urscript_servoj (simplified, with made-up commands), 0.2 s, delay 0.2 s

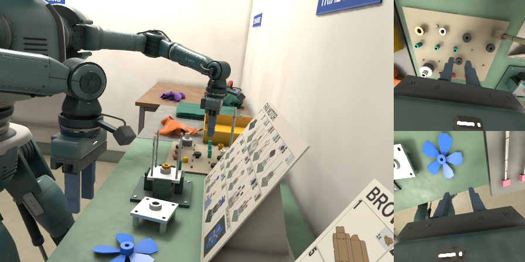R joints 91 74 -100 124 -95 82 -129, 361 -300 125, 1 1 -100, 1 -100 -1, 43. L joints 89 51 -100 82 -88 80 -149, 522 320 107, -1 0 -100, 0 -100 0, 27. Torso joints 379. Base. Camera 613 -819 421, -12 96 -27, 98 15 11
right: servoj([1.5938, 1.2832, -1.7436, 2.1706, -1.6522, 1.4318, -2.2571])
right: rq_move(155)
left: servoj([1.5610, 0.8864, -1.7444, 1.4336, -1.5445, 1.3942, -2.6007])
left: rq_move(193)
set_torso([0.379])
set_base([0.000, 0.000, 0.0000])

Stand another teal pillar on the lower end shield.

left: servoj([1.4942, 0.8830, -1.7555, 1.3765, -1.5681, 1.3243, -2.6488])
set_base([0.000, 0.000, 0.0001])
